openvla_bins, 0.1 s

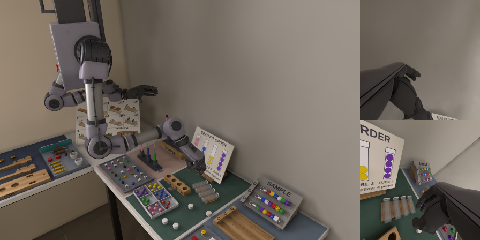R 65 226 1126, -5 94 35, 92 18 -36, 22, tips 15 28 124, 22 66 125, 5 66 125, -11 40 66, -27 37 60. L -181 -142 1455, 76 43 -49, -64 62 -45, 96, tips 15 12 123, 26 -105 124, 5 -106 125, -16 -106 121, -40 -102 103. Base. Camera 1560, -3 -91 -41

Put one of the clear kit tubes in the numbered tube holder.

138 131 126 126 146 136 59 128 128 128 128 128 128 128 128 128 128 128 128 128 128 128 128 128 128 128 128 128 255 128 128 128 128 128 128 128 128 128 128 128 128 128 128 128 128 128 128
